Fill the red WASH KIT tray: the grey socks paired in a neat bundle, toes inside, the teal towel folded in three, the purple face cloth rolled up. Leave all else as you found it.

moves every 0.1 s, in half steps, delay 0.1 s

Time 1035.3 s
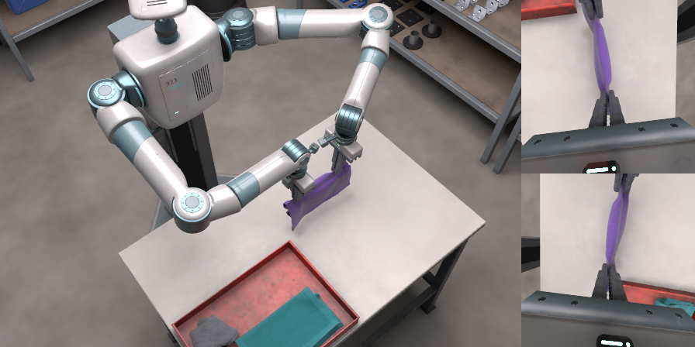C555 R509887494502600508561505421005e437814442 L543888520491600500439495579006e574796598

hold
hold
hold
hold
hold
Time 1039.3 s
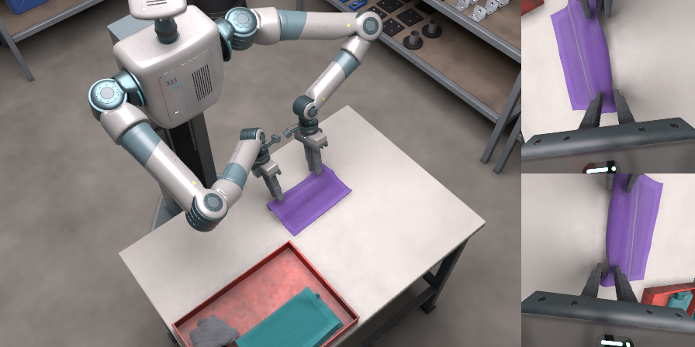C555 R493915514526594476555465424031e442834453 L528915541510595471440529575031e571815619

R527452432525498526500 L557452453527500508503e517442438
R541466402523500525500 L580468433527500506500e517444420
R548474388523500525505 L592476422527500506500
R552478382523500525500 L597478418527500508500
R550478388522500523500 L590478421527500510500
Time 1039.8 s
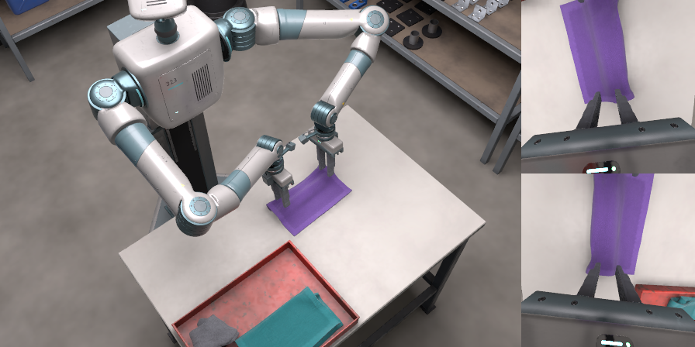C555 R499907499509599492560488421036e435824443 L541908531504599489439511579034e574805604

R536484418515500515500 L565482442519500508500
R520488453 L536486465511500504503
R506494483
hold
hold
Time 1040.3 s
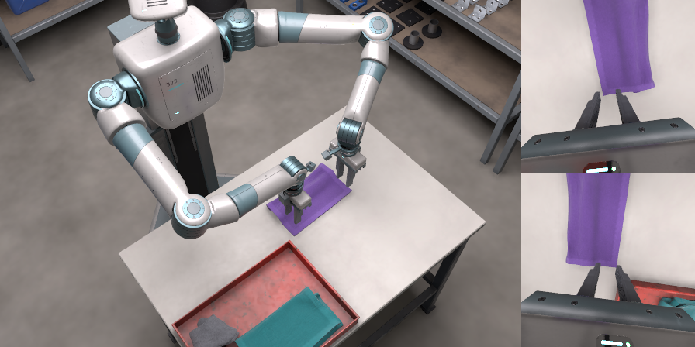C555 R505905486500600500561500420036e435821442 L551905521500600500439500579037e574803596

hold
hold
hold
hold
hold
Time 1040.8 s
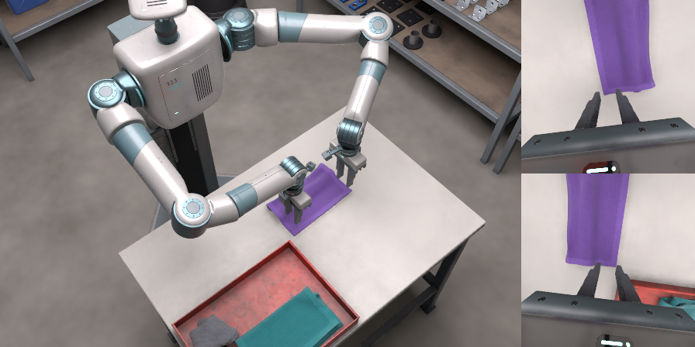C555 R505905486500600500561500420036e434821442 L551905521500600500439500579037e574803596

R503528495503496503500 L502528502503498503500
R509560488505494503500 L506558501505496505500
R511582486507494506500 L508580500507494506500
R511584486505494503500 L508584500505494505500e493542464
R506572491503496503500 L506572499503496503500
R501558494 L502558500
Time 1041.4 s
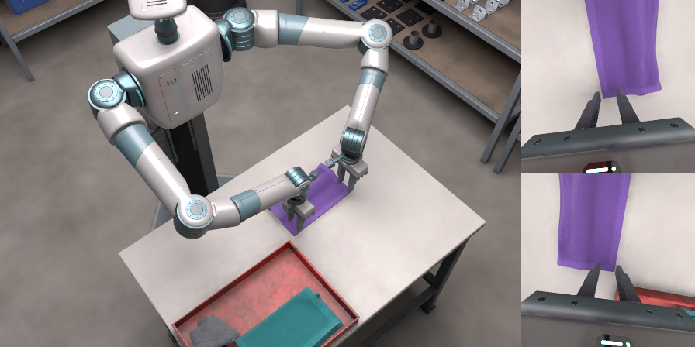C555 R507917484497600503563505423036e436829445 L553917521497600503437495577037e574809591

R498538498 L498538502
R498522500 L498522502
hold
hold
hold
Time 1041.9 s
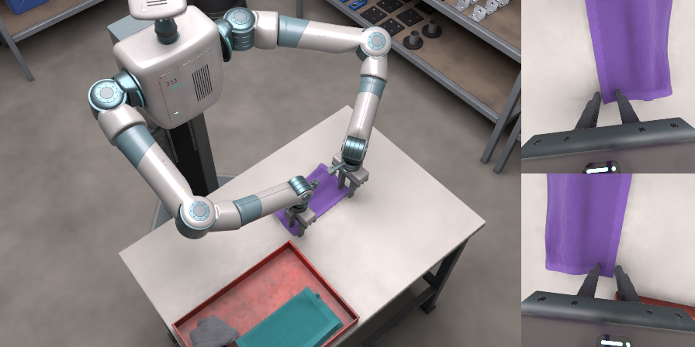C555 R508923484496600504564505423036e436832447 L553923521497600504436495577037e573812590

R498502500500500500464 L498504502500500500463
hold
hold
R498504498 L500504500
R498498500500500498500 L498498502
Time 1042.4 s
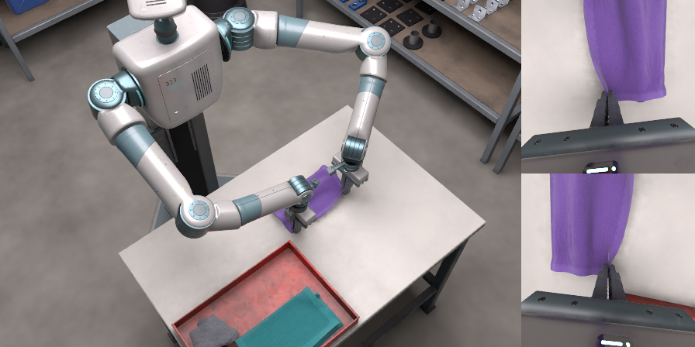C555 R508923484496600504564505423004e436832447 L553923521496600504436495577003e573812589

R490462508503500497500 L492462510498500502500
R482420519504502493500 L484420519495500503500
R473384531506500491500 L473386533492500507500
R463368541504500491500 L463368541491500506500e506440585
R454370552504500491500 L454370552491500506500e503442593
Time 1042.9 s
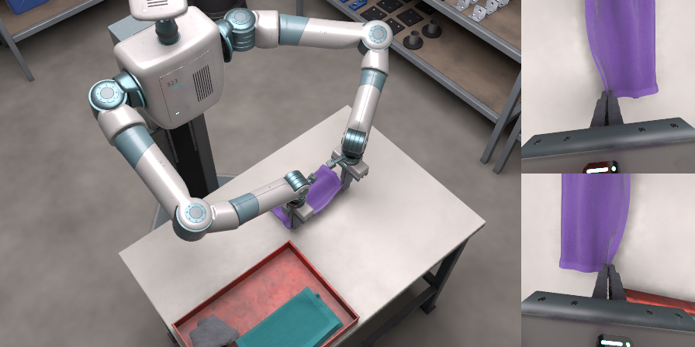C555 R506912486500600506564504423004e432825441 L551912524494600501437496577003e574805600

R449376557503500488500 L449374559489500504500e496448593
R446380562501500488500 L448380563489498502500e493456601
R444382564499502487500e487460483 L445380564487498501500e486462605
R443380566497502487500e495438485 L443382566485498501500e481466606
R444388562497502487500 L445388564485500501500
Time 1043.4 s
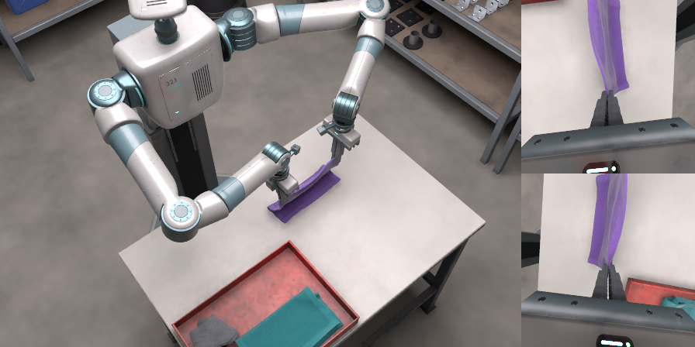C555 R496888498509599506564499423004e428814436 L542888535493599493436501577003e572796620

R458416544 L459416547490500500500
R474452525499500494500 L476452528
hold
hold
hold
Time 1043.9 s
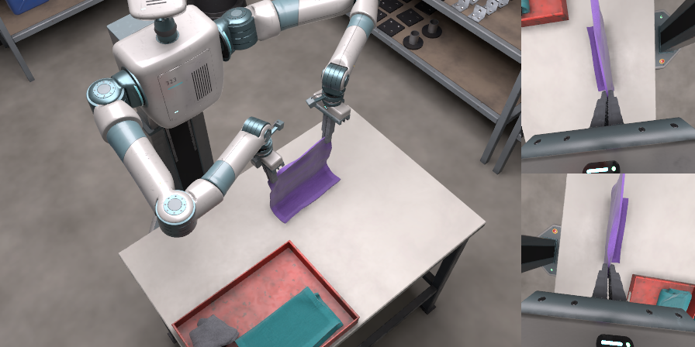C555 R490875505514599505563495423004e428808435 L536875543493599487436505577003e570794629

hold
R497498503498500500500
hold
hold
hold
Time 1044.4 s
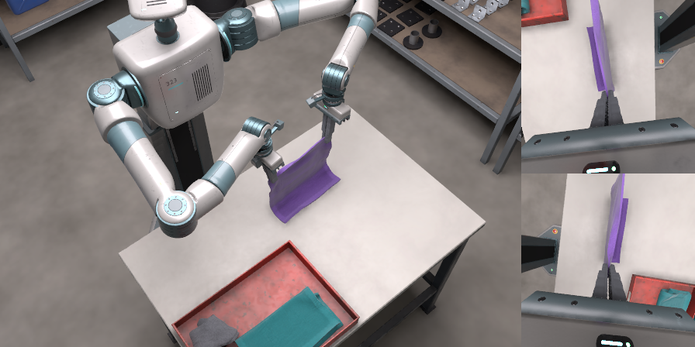C555 R490875505514599505563495423004e428807435 L536875543493599487436505577003e570794630

hold
hold
hold
hold
hold
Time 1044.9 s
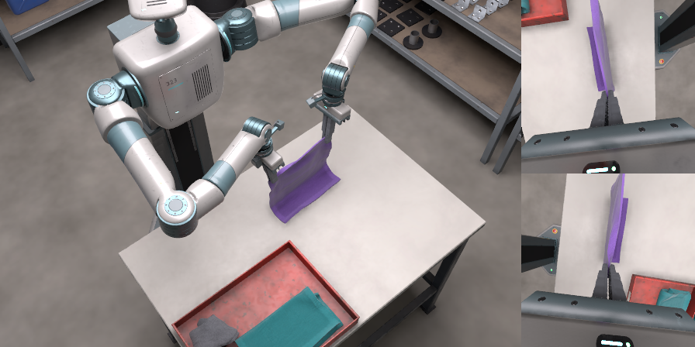C555 R490875505514599505563495423004e428807435 L536875543493599487436505577003e570794630

hold
hold
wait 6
R520474474502502500500 L521472470502502500500
R543450444503502503500 L546448438503504503500
R562430419505504503500 L568430410505506503500
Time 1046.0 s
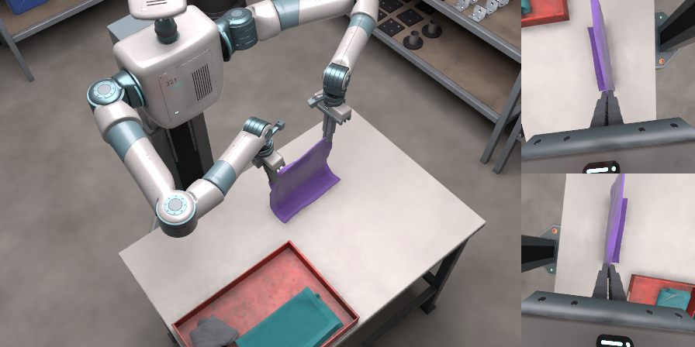C555 R493872502513599505563496422004e428806434 L539872540492599488436504577003e571792627

R569428406505504503500 L577428398505506503500
R574434401 L580434392503504503500e514462407
R577444398502504500500 L581444390502504502500e511468402
R582456393 L583456389e508474397
R578474394 L580472392e505484401
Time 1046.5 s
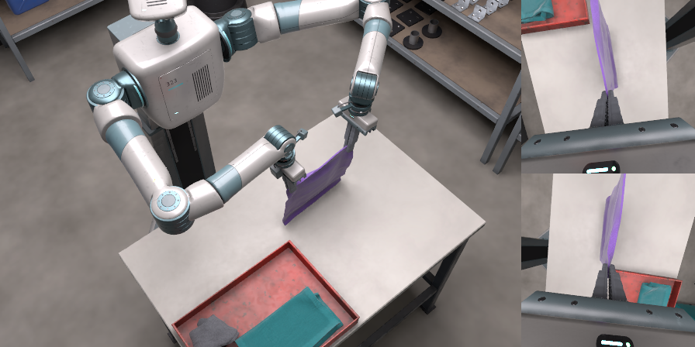C555 R508861483511599508561500421004e427798434 L555861519489599492439500579003e573786609

R556506422495502495500 L557506422493500494500e503500437
R527540461490502492500 L527540461488498489500
R490572510486502489500 L490574510486496487500
R463592547486502489500 L463592547486498489500
R444604572490502492500 L444602572489498494500
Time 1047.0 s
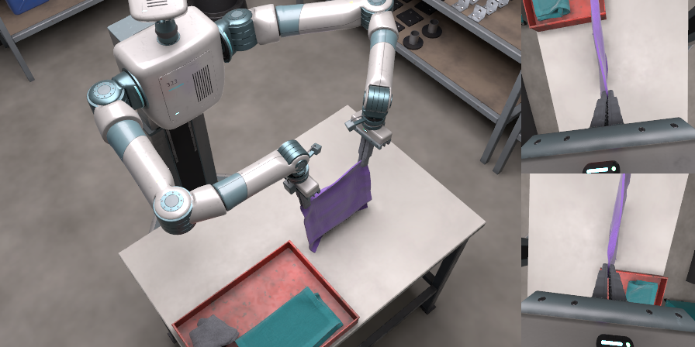C555 R513869476515599503560493420004e428802434 L560869512494599486438507578003e574789605

R436608580 L436606580493500496500
R433610582495502495500 L433610582495500497500e495546560
R433610582495502495500 L433610582493500494500
R433608582491502494500 L433608584491498494500
R433606584490502492500 L433606584490498492500
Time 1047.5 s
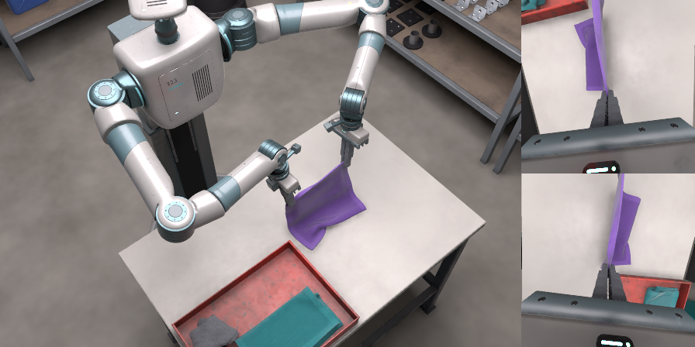C555 R501890491519598498559487420004e426816435 L549890527498598481438513578003e573798618

R438604581488502491500 L436602580488498491500
R441600577486502489500 L439598577486498491500
R444594570486502489500 L443592568484498488500
R449586565484502486500 L448586563484498488500
R453582559483502486500 L451580557483498486500
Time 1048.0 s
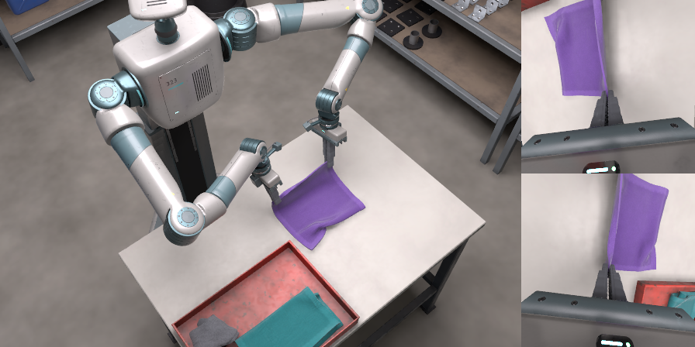C555 R490910506525596489556476421004e429833442 L537910542505596472438524575003e570809629

R456574554483502486516e518574551 L456574554482496488517
R467552542488502489500 L465550540486498491500
R478522526493502494514 L476522526493500496521
R486490517502500500500 L485488515502502502500
R487464512510498508500 L489462512510502510500
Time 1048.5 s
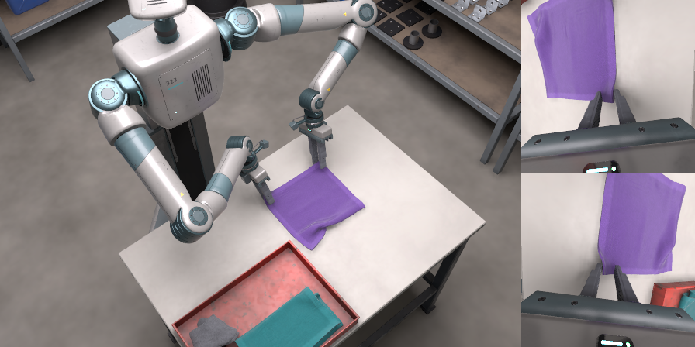C555 R484919513531593481554467423030e431843449 L531919550509593465439533572029e567816634

R496440501517498514500 L498438502518502512500
R507426487521496519503 L507426487524504513504e516450473
R532430458520496521500 L528430457526504512500e525454438
R554442428518496522500 L552444427527504510500e532456409
R571458405514498521500 L570458402525502507500e531464382
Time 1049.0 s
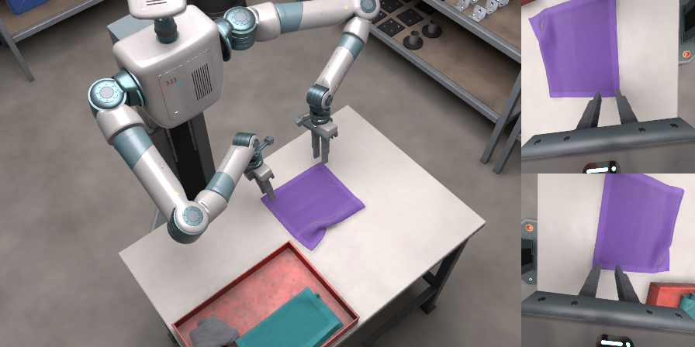C555 R487908509520598493558482421033e430832442 L535908545501598479438517577033e570807628

R580468392512498521500 L579466390523502505500e528470371
R583478389510498519500 L581476386522502503500e522474368
R586486385509500516503 L582484385520500502503e515482364
R586496385509500516500 L584494383518500502500e507488360
R586504383507500516500 L584504383518500502500
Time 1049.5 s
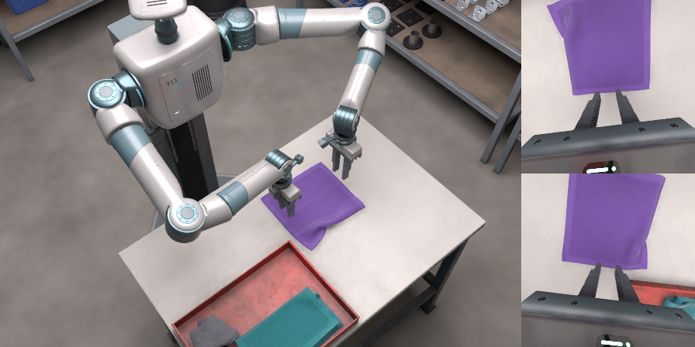C555 R504904487506600500561497421036e431822440 L552904524498600494439503579036e574803602

R588508384507500516500 L586508383516500501500
R583510391507500514500 L581510388516500501500
R558508420 L558508418
R530504453
hold
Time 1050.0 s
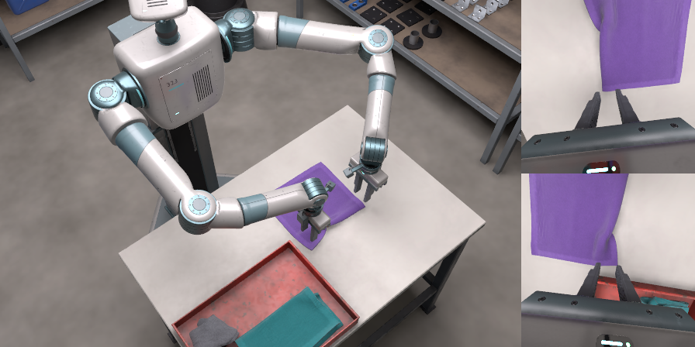C555 R519906468497600505560506421036e439821445 L566906504496600504439494579036e573804580

hold
R498498502
L498498500
hold
hold
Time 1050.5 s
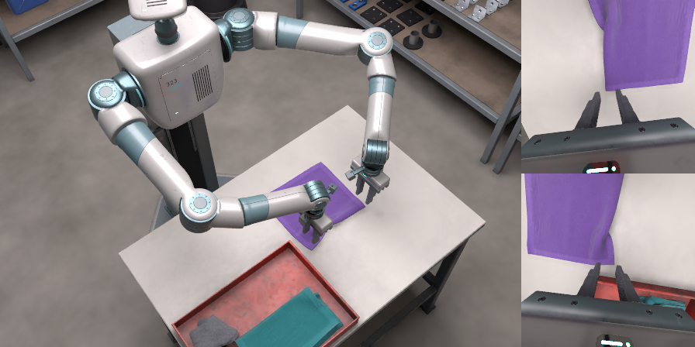C555 R519906468497600504561505421036e439821446 L566906504497600504439495579036e572804580

R498500500 L498498500
hold
hold
L498498500
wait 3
R474500533498500500500 L475500531498502498500e504492519
R449500567496502499500 L452500561497504497497
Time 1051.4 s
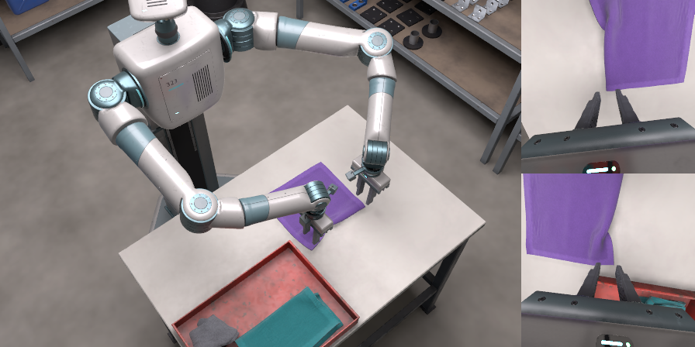C555 R519907468497600504560505421036e439822446 L566906504497600504439495579036e573804580

R429502593495502497500 L432502588497504497500
R419502603495504497497 L424500598497504497500
R418502607495504497500 L421502602497504497500
R415504609497504497500 L421504600495504497500
R418504607497504497500 L421504600495504497500e501504580
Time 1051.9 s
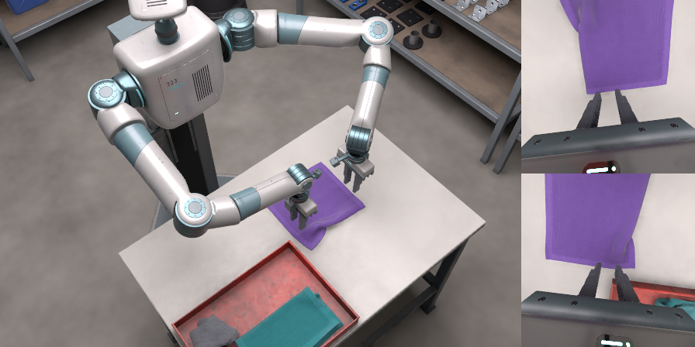C555 R506907486499600500559501419033e435823442 L554907520500600501441499581033e574804596

R416504607497504497500 L421504600495504497500e498506575
R417502609497504497500 L419504601497504497500e497510573
R417504609497504497500 L419504601497504497500e495514573
R417504609497504497500 L421504600497504497500e493514570
R421502602497504497500 L427502595497504497500e492514568
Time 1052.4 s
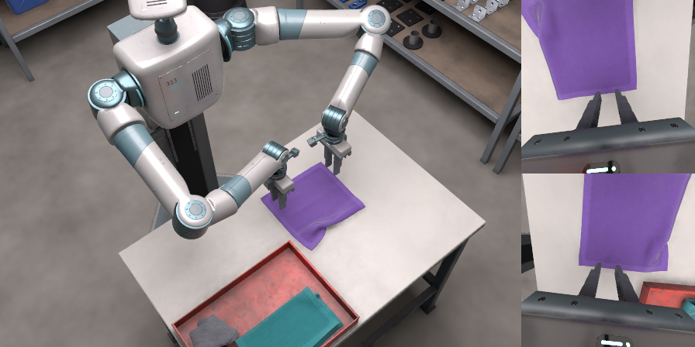C555 R490908507502600497557497418033e436828445 L539908540502600497443504582033e573806611

R441502575 L444500570496504499500e492510549
R464500543498502500500
L484498517
hold
hold
